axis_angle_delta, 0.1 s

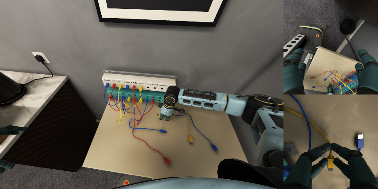R 422 -212 829, 0 -1 -100, -86 50 -1, 0, tips 19 -6 131, 19 6 132, -19 13 130, -19 -13 130. L 303 439 1021, 5 -26 -96, 99 16 0, 112, tips 19 66 131, 19 -66 131, -19 -66 131, -19 66 131. Base. Camera 128 -12 1445, 62 -11 -77, -17 -99 0

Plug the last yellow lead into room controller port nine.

right position: -0.3 0.7 3.8; rotation: 0.04 0.00 -1.00 12.5; gripper: 0.0; thumb: 0.0 2.8 -1.9; index: 0.0 -4.1 -3.3; middle: 0.0 -3.6 -2.6; ring: 0.0 3.6 -2.5
left position: 0.0 0.0 0.0; index: 0.0 0.0 0.0; middle: 0.0 0.0 0.0; ring: 0.0 0.0 0.0
